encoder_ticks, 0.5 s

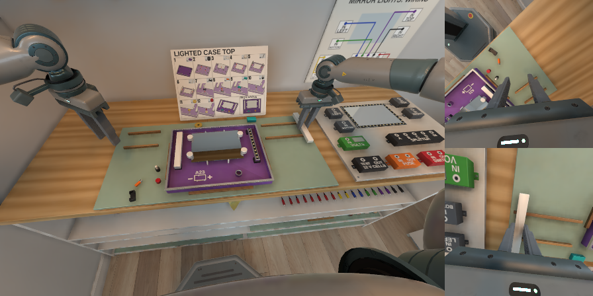R joints 97 56 -112 87 -85 73 -148, 638 -452 36, 1 0 -100, 5 100 0, 23. L joints 99 52 -92 113 97 -93 26, 552 283 172, 0 0 -100, 56 83 0, 50. Torso joints 655. Base. Camera 131 -12 574, 63 -10 -77, -15 -99 0
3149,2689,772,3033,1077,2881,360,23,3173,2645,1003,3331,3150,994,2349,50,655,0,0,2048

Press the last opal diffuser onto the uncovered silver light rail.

3191,2686,790,3089,1084,2930,417,0,3173,2645,1003,3331,3150,994,2349,50,655,0,0,2048
